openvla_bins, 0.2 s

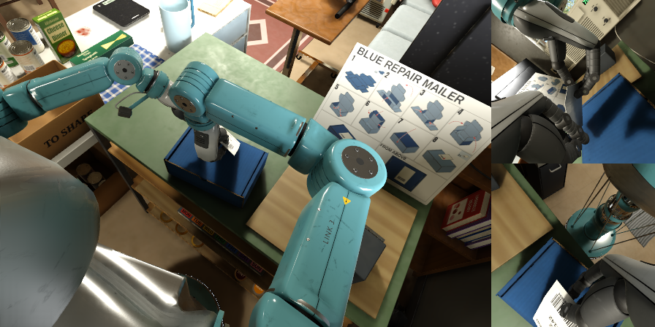R -52 -52 663, 29 -15 95, -36 90 25, 0, tips 16 44 123, 20 57 124, 2 48 124. L -117 -97 716, 20 46 87, -96 -9 27, 0, tips 14 -47 117, 26 -51 126, 4 -47 124. Base. Camera 720, 9 -50 -86

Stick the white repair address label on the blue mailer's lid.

128 127 128 127 134 139 0 128 128 128 128 128 128 128 129 128 128 128 128 128 128 128 0 128 128 128 128 129 128 128 128 128 128 128 128
